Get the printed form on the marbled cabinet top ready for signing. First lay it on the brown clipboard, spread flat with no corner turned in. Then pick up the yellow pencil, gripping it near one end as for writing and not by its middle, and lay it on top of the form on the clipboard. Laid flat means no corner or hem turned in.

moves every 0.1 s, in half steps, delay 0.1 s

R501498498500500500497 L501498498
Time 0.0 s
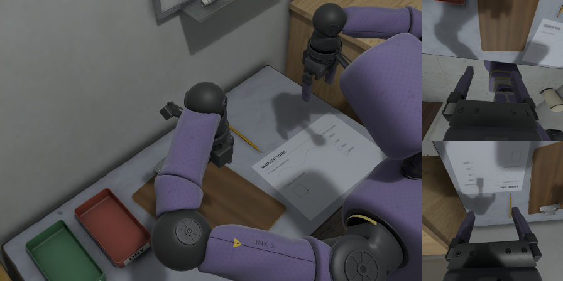C550 R546682438500600500425500433068e602643432 L487674378500600500575500566068e480636323

R504504497503496499500 L495498493
R506514494507490499491 L487500486
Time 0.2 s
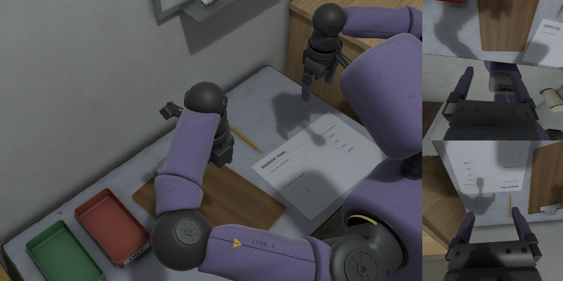C550 R546682438500600500426500433068e601643432 L487674378500600500575500566068e480635323

R509526491513480500500 L470500475
R512534490516472500493 L456500463
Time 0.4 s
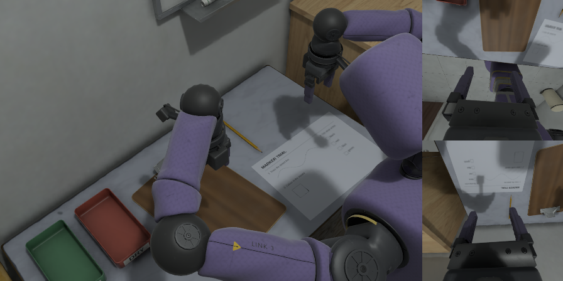C550 R547684437500600504429503429059e602643432 L485674376500600500575500566068e480636322

R514540491519470499500 L447498458
R514542491522470498494 L444498456
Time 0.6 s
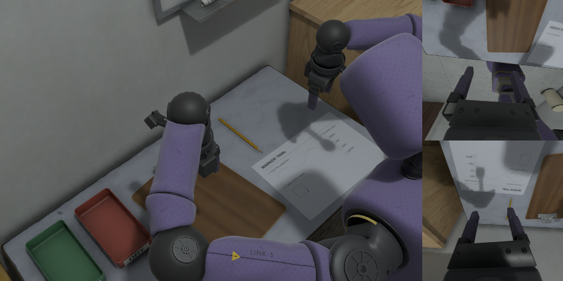C550 R548687437500600509436507424052e604645432 L481674373500600500575500566068e479638318

R513540489522468498500 L453498461
R513540489520468497494 L468500471
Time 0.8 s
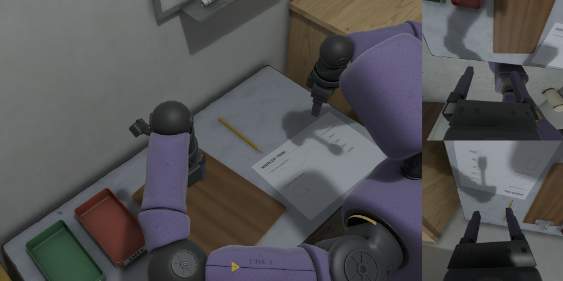C550 R549692436499599517445514418046e606647432 L475674369500600500575499566068e479639314

R512542490519468499500 L483498484
R512540490521468500494
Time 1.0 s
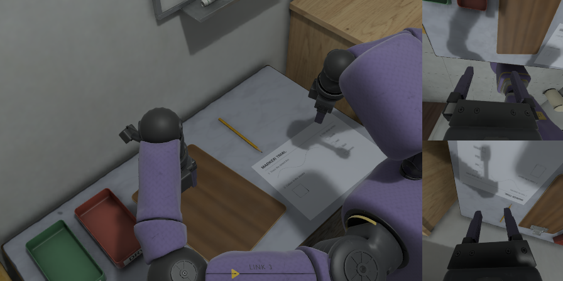C550 R550698435497596526458523412040e607649432 L470674365500600500575499566068e479640311

R515540490522470498500 L501498498
R513540489520470497493
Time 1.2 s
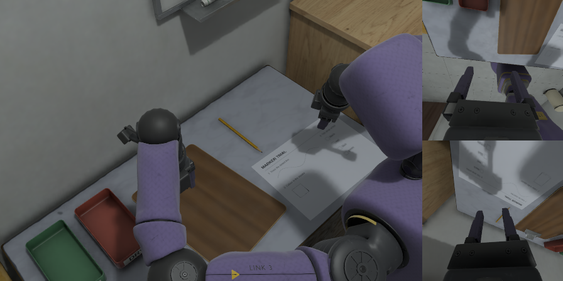C550 R552702434494594533469530410034e608651433 L470674365500600500575500566068e479641311

R512540490519468499500
R512540490519468499494e507516499
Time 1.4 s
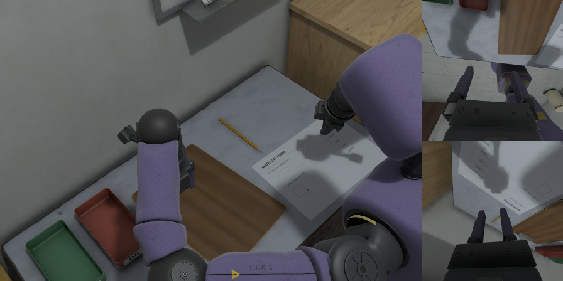C550 R553707433490591539480537409027e609653432 L470674365500600500575500566068e479641311

R512540490522468498500
R510540490522468498494
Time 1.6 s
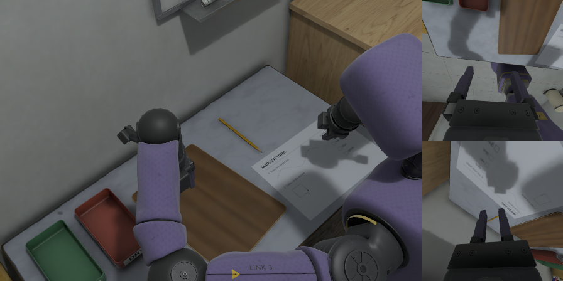C550 R554712432486588545492544411021e610655432 L470674365500600500575500566068e479641311

R506540492519470499500
R504538497519470499494
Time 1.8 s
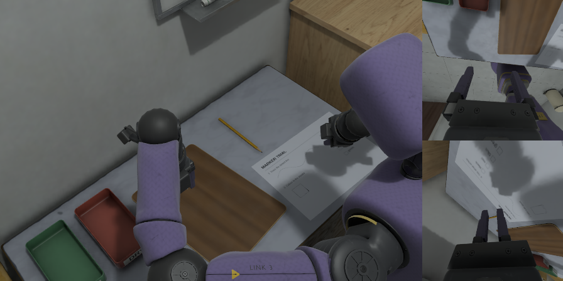C550 R555716431481585549503551414015e611658432 L470674365500600500575500566068e479640311

R507538495521468500500
R510540490521468500500
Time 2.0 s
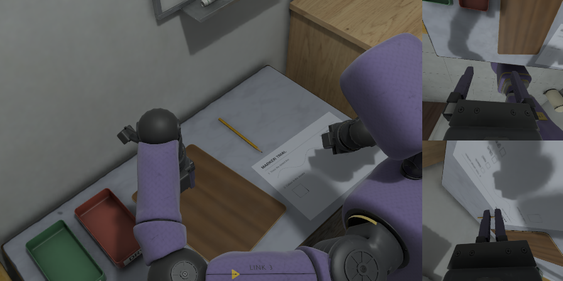C550 R555721431475581553513557419008e611661432 L470674365500600500575500566068e479640311

R513540484522468498500e515542490
R515540481522468498492e524548485
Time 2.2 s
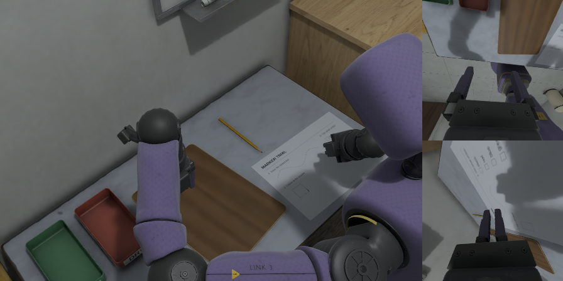C550 R556725429469577556523563426008e612664431 L470674365500600500575500566068e479640311

R517536482519472499500e525540484
R514534482518474500500e519532485
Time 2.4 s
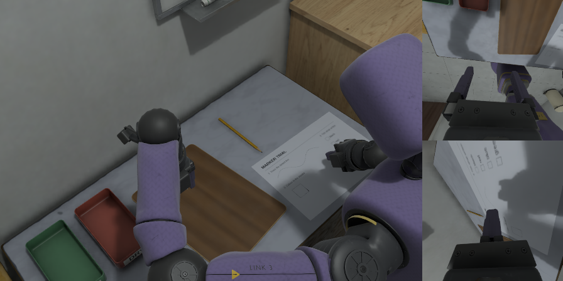C550 R558730427463573557532568434000e615669430 L470674365500600500575500566068e479641311

R510530485516478500500e516526488
R509524487512482499500
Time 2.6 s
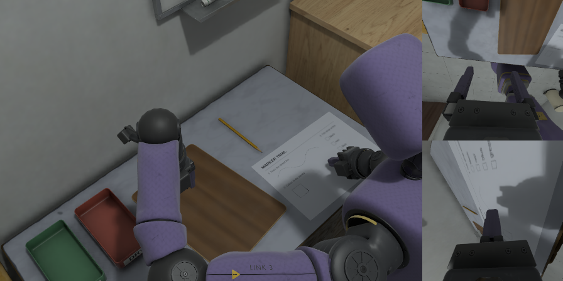C550 R559734425457569558538572442000e618673428 L470674365500600500575500566068e479641311

R507514490507488499500
R503506495
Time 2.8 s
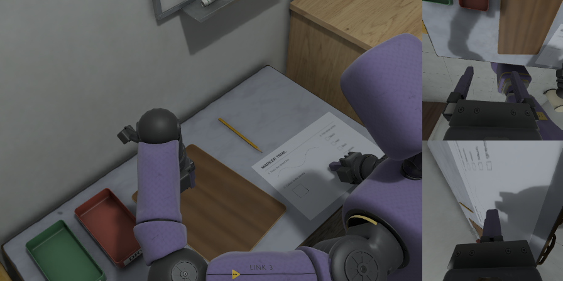C550 R560736424454567558541574447000e619675426 L470674365500600500575500566068e479641311

hold
hold
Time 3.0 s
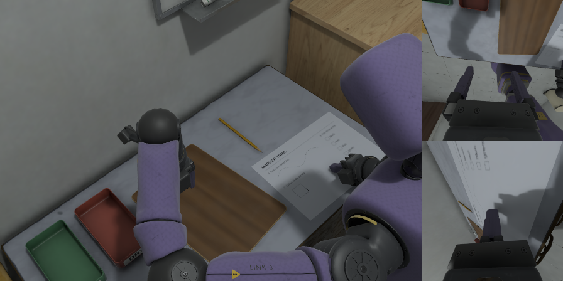C550 R560737424454567558542574448000e619676426 L470674365500600500575500566068e479641311

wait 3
R503496499 L504498497
hold
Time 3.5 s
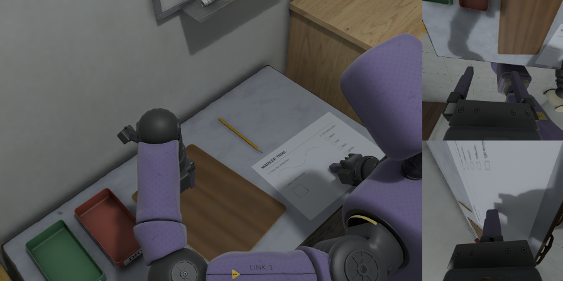C550 R560737424454567558542574448000e619676426 L470674365500600500575500566068e479641311

hold
R501502498
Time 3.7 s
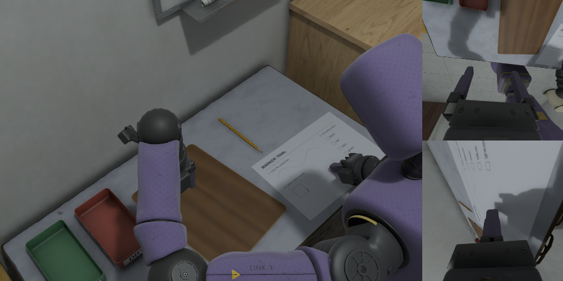C550 R560736424454567558542574448000e619675426 L470674365500600500575500566068e479641311

R501510498
R504514497
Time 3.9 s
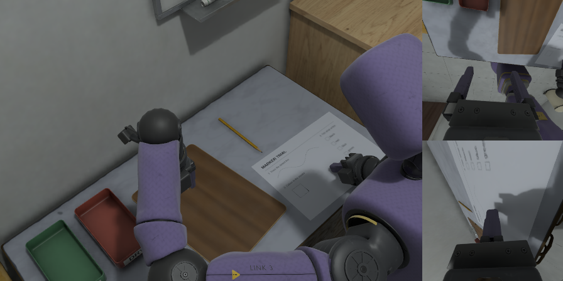C550 R560737424454567558542574448000e619676426 L470674365500600500575500566068e479641311

R511510488
R519504476
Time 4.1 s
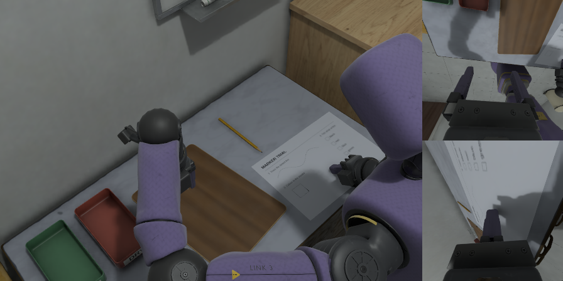C550 R560738424454567558542574448000e619677426 L470674365500600500575500566068e479641311

R527502467e519514485
R531502462e522514484
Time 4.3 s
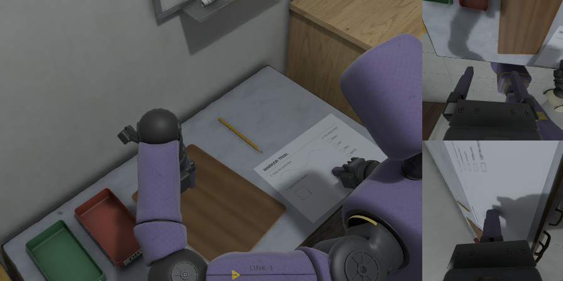C550 R562738421453566558542575448000e619677425 L470674365500600500575500566068e479641311

R531502464
R524502472
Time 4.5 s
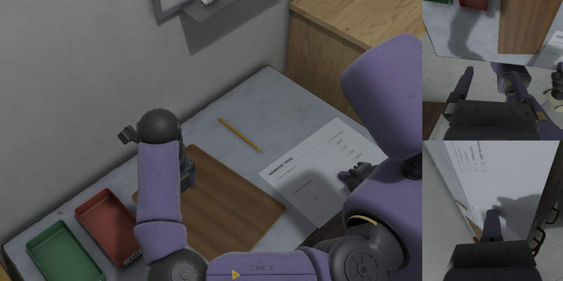C550 R565738417453567558542575448000e622679423 L470674365500600500575500566068e479640311

R516502483
hold
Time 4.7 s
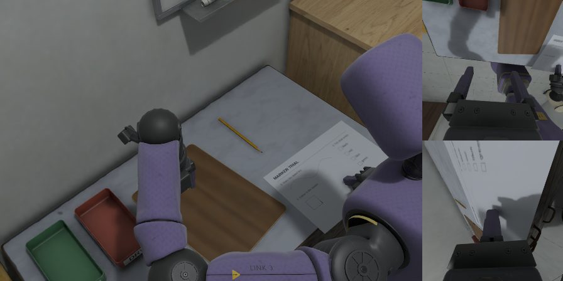C550 R568738414453566558542575448000e623680422 L470674365500600500575500566068e479641311

hold
hold
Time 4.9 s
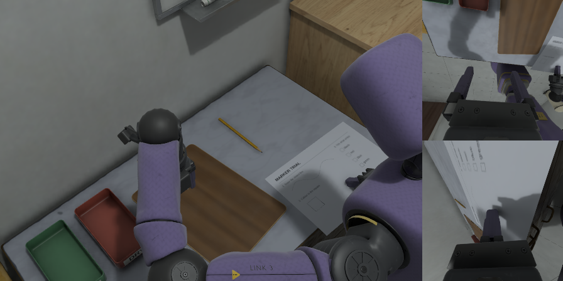C550 R568738414453566558542575448000e623680422 L470674365500600500575500566068e479641311

R502488501503500504500
R503474499508500506511
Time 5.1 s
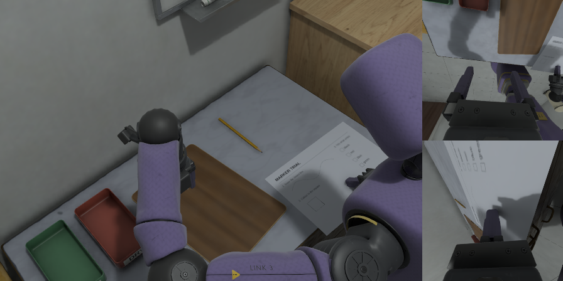C550 R568738414453566558542575448000e623680422 L470674365500600500575500566068e479641311

R518474480513500509500e518512483
R534484457517500511531e522530471
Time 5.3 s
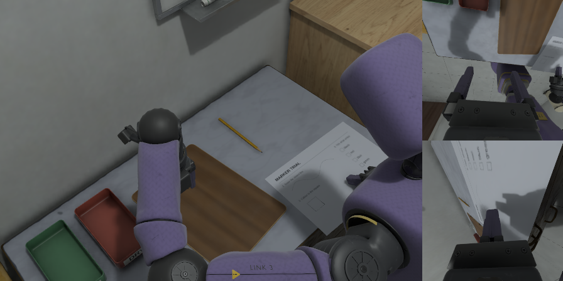C550 R569735413451563561539578451006e624680422 L470674365500600500575500566068e479641311

R545490440521500516500e522542459
R549496438525500520513e522548450
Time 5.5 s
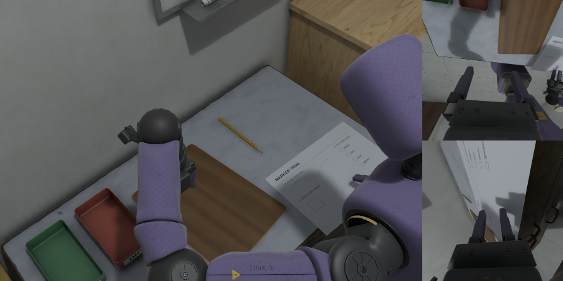C550 R573734408449556565536583457031e627683419 L470674365500600500575500566068e479641311

R539514453524500522500e512546452
R520532475520500518500e500542462
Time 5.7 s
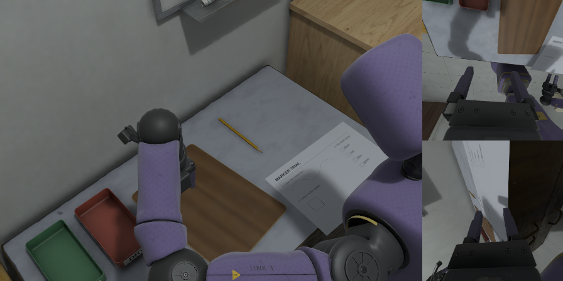C550 R579734401445545570529589465038e630688413 L470674365500600500575500566068e479641311

R497532501514500512500
R482522522506500506493
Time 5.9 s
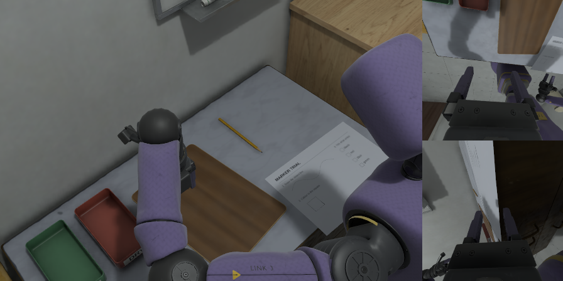C550 R580738400442537573523593471038e630693409 L470674365500600500575500566068e479641311

R478506529502500501500
R482494525500500500462
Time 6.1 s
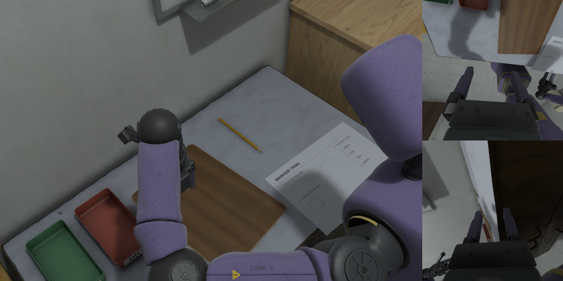C550 R577740403441534573521594473038e629694409 L470674365500600500575500566068e479641311

R491490513500500500500
R496492503
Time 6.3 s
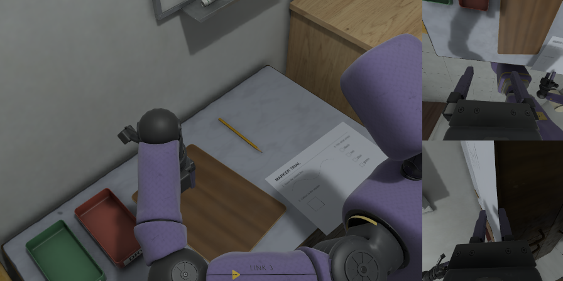C550 R575739405441534573521594473015e628693410 L470674365500600500575500566068e479641311

R500494500
hold
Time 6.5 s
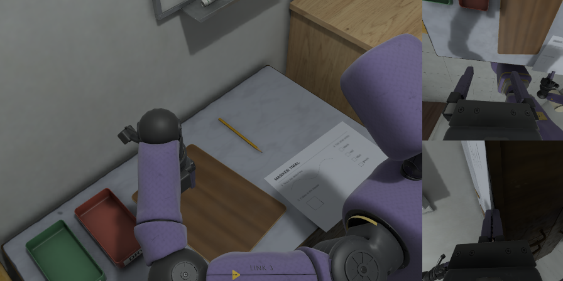C550 R575738405441534573521594473002e628693410 L470674365500600500575500566068e479641311

hold
hold
R494488515498494499500
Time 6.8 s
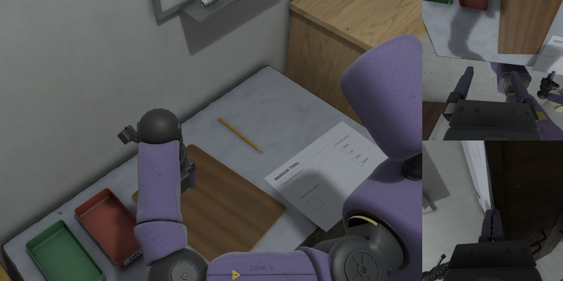C550 R575738406441534573521594473002e628692410 L470674365500600500575500566068e479641311

R484474534496486498500
R473456556497478496500
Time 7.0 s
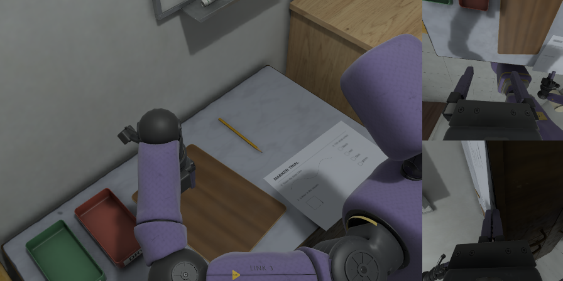C550 R574737407440535572522594473002e629691412 L470674365500600500575500566068e479641311

R465442570496472495500
R464432571496468495500
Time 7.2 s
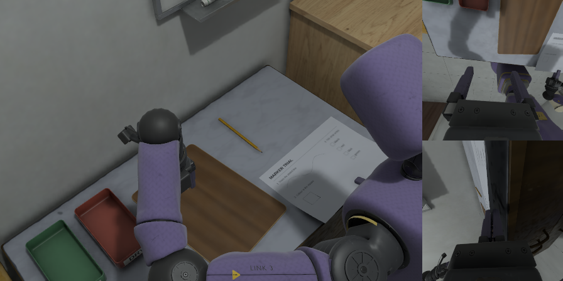C550 R571733413435537567526593474002e632683415 L470674365500600500575500566068e479641311

R465428570497468494500
R463424564497468494500
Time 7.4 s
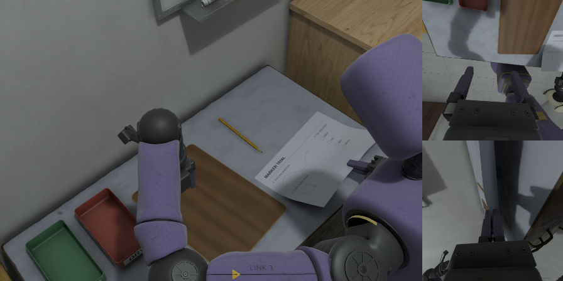C550 R567726421429540558531592475002e636671417 L470674365500600500575500566068e479641311

R462422559495468493500
R466426547497472494500 L501498498
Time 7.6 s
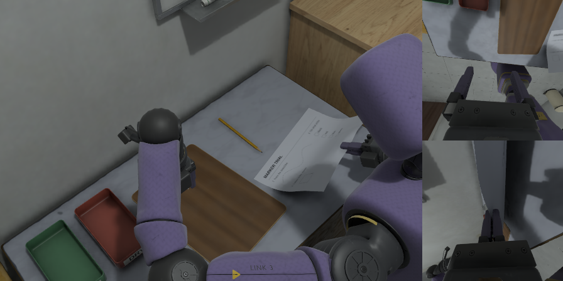C550 R563718428423543548536591478002e641661415 L470674365500600500575500566068e479641311

R467430537498474495500
R469436529497476496500
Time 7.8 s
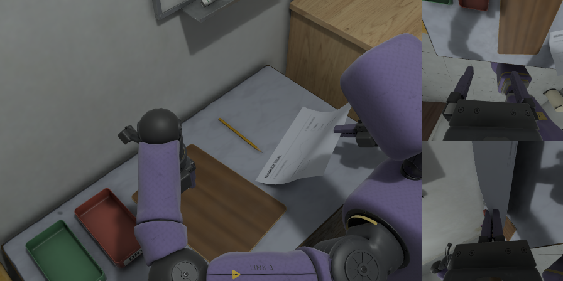C550 R559710434420546539541589480002e643656413 L470674365500600500575500566068e479641311

R473444517498478499500
R478452511500482500500
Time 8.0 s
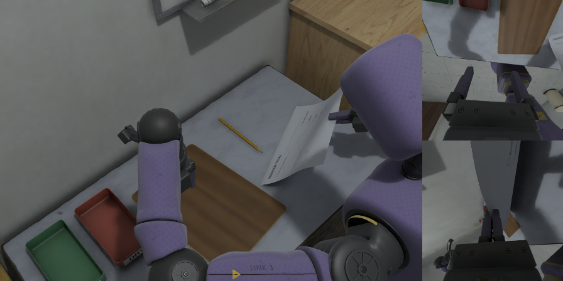C550 R555703437418548531545588484002e643653413 L470673365500600500575500566068e479641311

R479456509501484498500
R479456509501484498500
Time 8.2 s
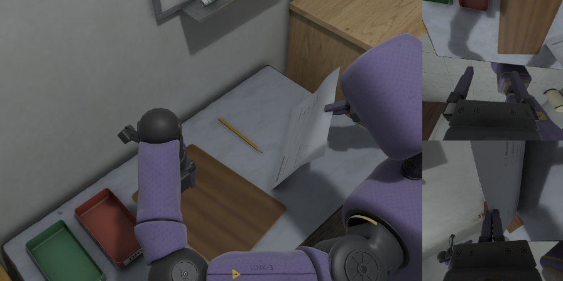C550 R553698439416548524546588487002e641649414 L470673365500600500575500566068e479641311

R477454508500484500500
R477454506498484499500e451430515
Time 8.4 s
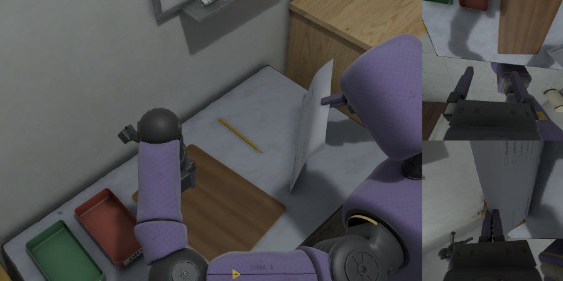C550 R550693440415549519548587490002e638643415 L470673365500600500575500566068e479641311

R482468500498488499500e458450511
hold
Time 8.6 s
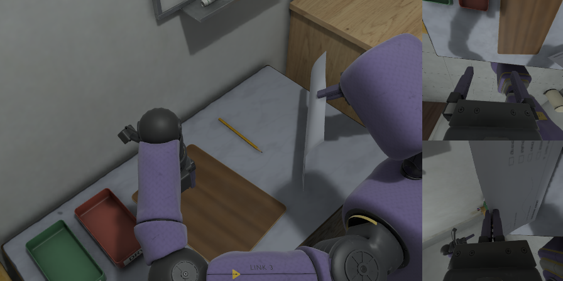C550 R548688441415550514549587492002e633635417 L470673365500600500575500566068e479641311

R504496497502498501500
R505498498
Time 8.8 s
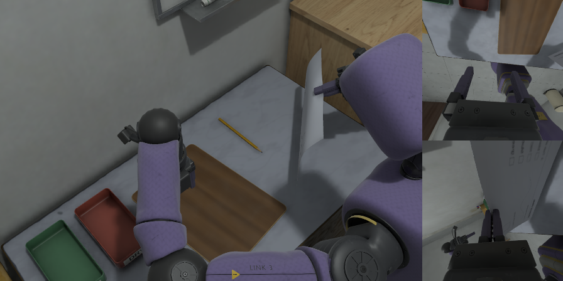C550 R546687441414550511550587493002e631633417 L470674365500600500575500566068e479641311

hold
hold
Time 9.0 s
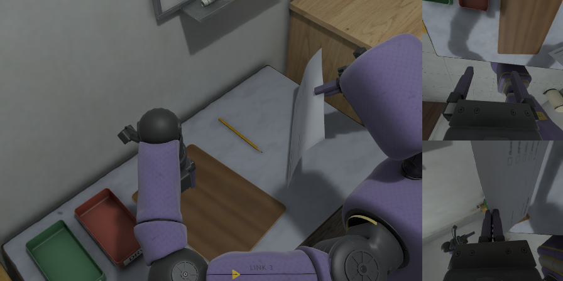C550 R546687441414550511549587494002e631633417 L470673365500600500575500566068e479641311

hold
hold
